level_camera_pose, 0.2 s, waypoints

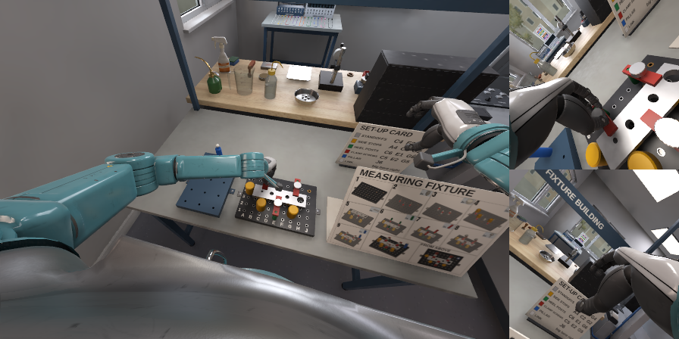R 378 275 322, 14 83 54, 20 -56 80, 65, tips 15 6 125, 24 87 125, 7 87 126. L 48 564 374, -1 100 0, -41 0 -91, 17, tips 22 -31 124, 25 -63 125, 4 -63 124. Base. Head 14 53. Camera 660, 0 80 60, 100 0 0
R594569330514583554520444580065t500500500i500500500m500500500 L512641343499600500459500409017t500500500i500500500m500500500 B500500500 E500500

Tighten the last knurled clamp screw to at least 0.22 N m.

R594569330514583554520444580066 L512641344500600500449500414002t491466484i497516493m502515493
